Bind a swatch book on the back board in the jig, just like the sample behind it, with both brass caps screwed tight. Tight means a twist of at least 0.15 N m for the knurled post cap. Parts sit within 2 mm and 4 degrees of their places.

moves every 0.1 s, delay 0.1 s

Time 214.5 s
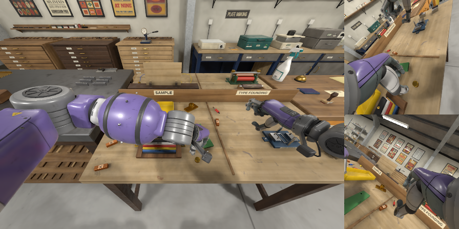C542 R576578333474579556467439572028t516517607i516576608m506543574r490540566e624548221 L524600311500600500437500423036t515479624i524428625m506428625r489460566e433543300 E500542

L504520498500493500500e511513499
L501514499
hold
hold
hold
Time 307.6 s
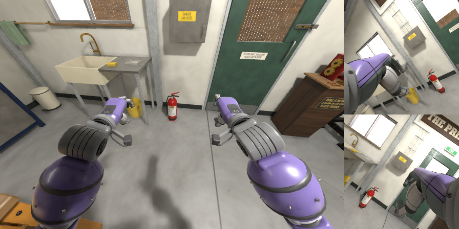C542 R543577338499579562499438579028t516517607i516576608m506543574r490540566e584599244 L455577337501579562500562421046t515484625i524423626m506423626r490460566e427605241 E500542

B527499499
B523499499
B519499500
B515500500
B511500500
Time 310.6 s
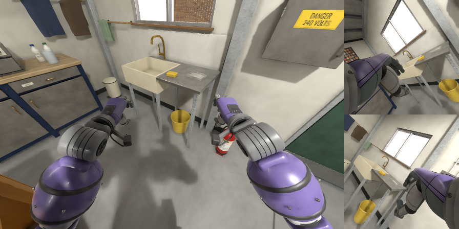C542 R543577338499579562499438579028t516517607i516576608m506543574r490540566e584599243 L455577337501579562500562421046t515484625i524423626m506423626r490460566e426605240 E500542

B571510553
B573510554
B573511555
B573511554
B572510554
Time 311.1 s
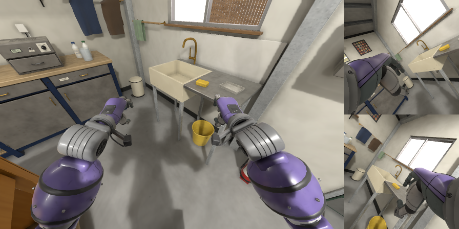C542 R543577338499579562499438579028t516517607i516576608m506543574r490540566e584599243 L455577337501579562500562421046t515484625i524423626m506423626r490460566e426605240 E500542

B572510554
B572510554
B572511553
B570510552
B568510551
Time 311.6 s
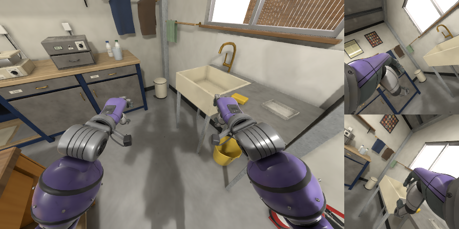C542 R543577338499579562499438579028t516517607i516576608m506543574r490540566e584599244 L455577337501579562500562421046t515484625i524423626m506423626r490460566e426605240 E500542

B567509550
B564509547
B561508545
B559508544
B557508543
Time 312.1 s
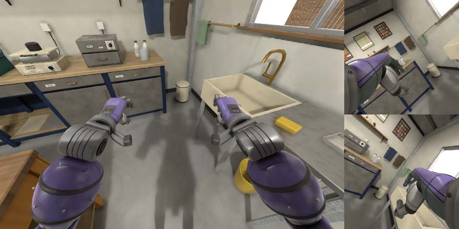C542 R543577338499579561499438579028t516517607i516576608m506543574r490540566e584599243 L455577337501579562500562421046t515484625i524423626m506423626r490460566e426605240 E500542

B554507540
B551506538
B548506536
B545506533
B541505530
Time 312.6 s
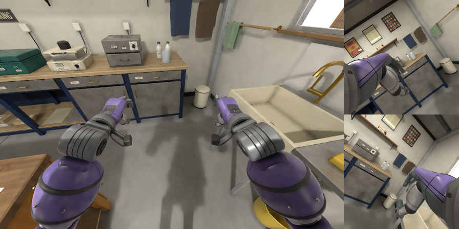C542 R543577338499579562499438579028t516517607i516576608m506543574r490540566e584599244 L455577337501579562500562421046t515484625i524423626m506423626r490460566e426605240 E500542

B537504528
B533504525
B529503522
B525503518
B521502515
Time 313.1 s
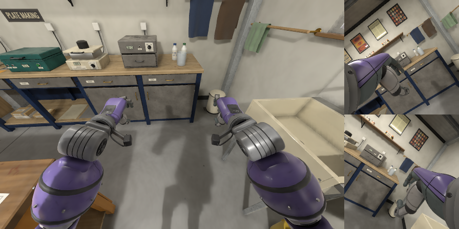C542 R543577338499579562499438579028t516517607i516576608m506543574r490540566e584599243 L455577337501579562500562421046t515484625i524423626m506423626r490460566e426605240 E500542

B517502512
B512501509
B508501506
hold
B502499502
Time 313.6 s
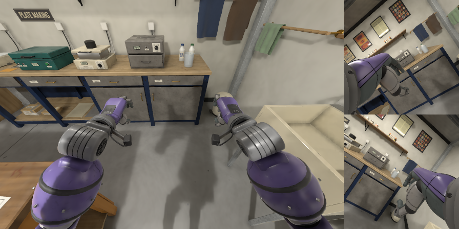C542 R543577338499579562499438579028t516517607i516576608m506543574r490540566e584599243 L455577337501579562500562421046t515484625i524423626m506423626r490460566e426605240 E500542

B506498506
B512497511
B518496516
B524495521
B529494525
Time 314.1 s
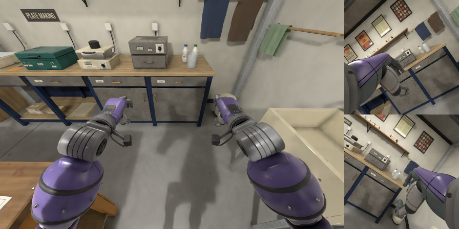C542 R543577338499579562499438579028t516517607i516576608m506543574r490540566e584599244 L455577337501578562500562422046t515484625i524423626m506423626r490460566e426605241 E500542

B534493529
B538492533
B542491537
B547491541
B551490546
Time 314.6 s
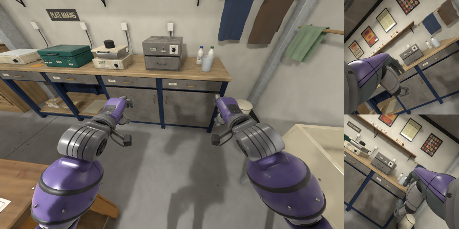C542 R543577338499579562499438579028t516517607i516576608m506543574r490540566e584599244 L455577337501578562500562422046t515484625i524423626m506423626r490460566e426605241 E500542

B554489548
B558489551
B562488555
B564488556
B567488558
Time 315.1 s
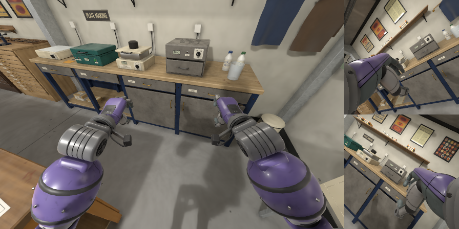C542 R543577338499579562499438579028t516517607i516576608m506543574r490540566e584599244 L455577337501578562500562422046t515484625i524423626m506423626r490460566e426605241 E500542

B569488560
B570487562
B571487562
B572487563
B572487564
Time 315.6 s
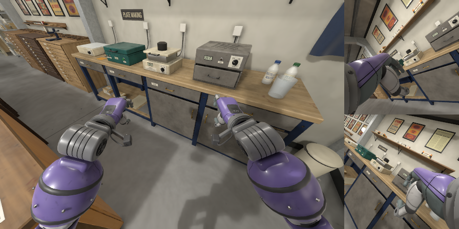C542 R543577338499579562499438579028t516517607i516576608m506543574r490540566e584599244 L455577337501578562500562422046t515484625i524423626m506423626r490460566e426605241 E500542

B570487562
B570488562
B569488561
B569487560
B567487559
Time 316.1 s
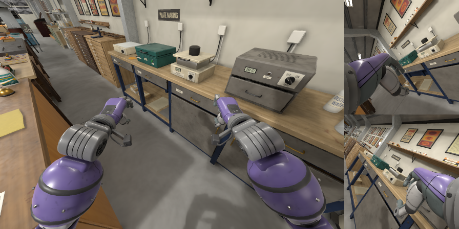C542 R543577338499579562499438579028t516517607i516576608m506543574r490540566e584599244 L455577337501578562500562422046t515484625i524423626m506423626r490460566e426605241 E500542

B563488555
B560489553
B557489551
B554490548
B551490545
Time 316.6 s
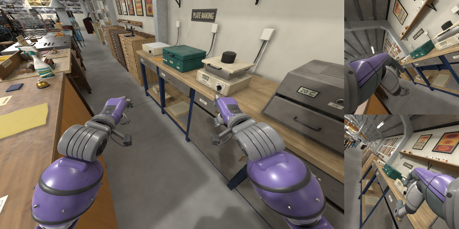C542 R543577338499579562499438579028t516517607i516576608m506543574r490540566e584599244 L455577337501578562500562421046t515484625i524423626m506423626r490460566e426605240 E500542

B548490542
B543491537
B538492533
B531493528
B527494525
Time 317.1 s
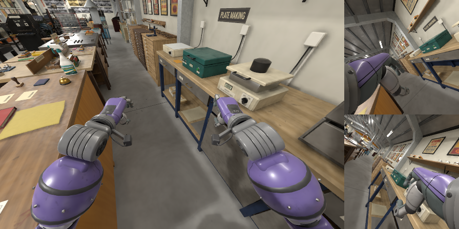C542 R543577338499579561499439579028t516517607i516576608m506543574r490540566e584599243 L455577337501579562500562421046t515484625i524423626m506423626r490460566e426605240 E500542

B522495520
B518496515
B511498510
B506499505
hold
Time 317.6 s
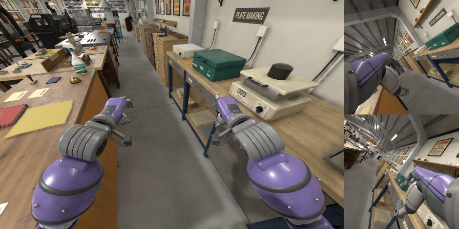C542 R543577338499579561499439579028t516517607i516576608m506543574r490540566e584599243 L455577337501579562500562421046t515484625i524423626m506423626r490460566e426605240 E500542

hold
hold
hold
hold
B504499501
B510498503
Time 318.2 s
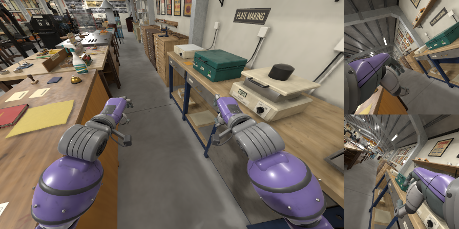C542 R543577338499579562499438579028t516517607i516576608m506543574r490540566e584599244 L455577337501578562500562422046t515484625i524423626m506423626r490460566e426605241 E500542

B517498506
B525497508
B532495511
B537494513
B543493514
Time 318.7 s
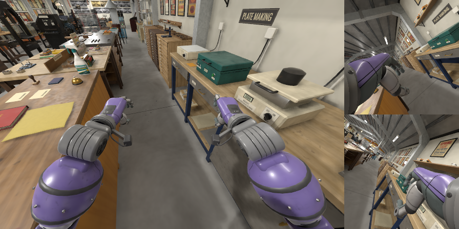C542 R543577338499579562499438579028t516517607i516576608m506543574r490540566e584599241 L455577337501578562500562422046t515484625i524423626m506423626r490460566e426605239 E500542

B548493516
B553493518
B558492519
B561491520
B565491522
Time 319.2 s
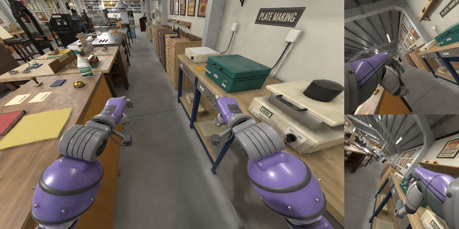C542 R543577338499579562499438579028t516517607i516576608m506543574r490540566e584599240 L455577337501578562500562422046t515484625i524423626m506423626r490460566e426605238 E500542

B566491522
B568490523
B571490523
B572490524
B569491523
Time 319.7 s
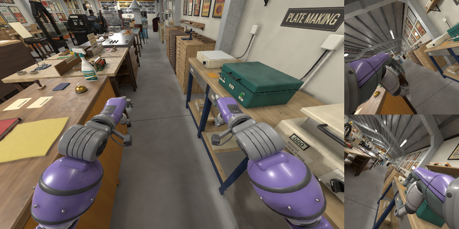C542 R543577338499579562499438579028t516517607i516576608m506543574r490540566e584599239 L455577337501578562500562422046t515484625i524423626m506423626r490460566e426605237 E500542

B569491523
B565491522
B564491522
B560491520
B557491519
